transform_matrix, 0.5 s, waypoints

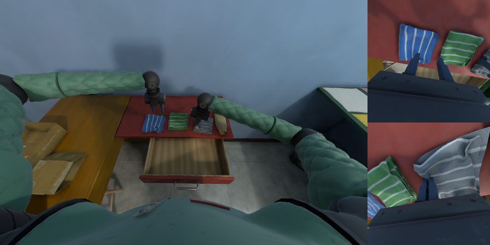R 647 -88 778, 4 13 -99, -26 -95 -14, 3. L 665 160 882, 0 0 -100, -2 -100 0, 44. Base. Head 0 52. Camera 138 1 1435, 61 0 -79, 0 -100 0
right matrix: 0.964 -0.264 0.042 0.647 -0.267 -0.954 0.133 -0.088 0.005 -0.140 -0.990 0.778; gripper: 0.003
left matrix: 1.000 -0.018 0.002 0.665 -0.018 -1.000 0.000 0.160 0.002 0.000 -1.000 0.882; gripper: 0.044
base: 0.000 0.000 0.000
head: -0.001 0.900

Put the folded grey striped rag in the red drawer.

right matrix: 0.981 -0.195 0.001 0.631 -0.195 -0.980 0.038 -0.111 -0.006 -0.038 -0.999 0.884; gripper: 0.000
left matrix: 1.000 -0.018 0.001 0.666 -0.018 -1.000 -0.001 0.160 0.001 0.000 -1.000 0.882
head: 0.001 0.899
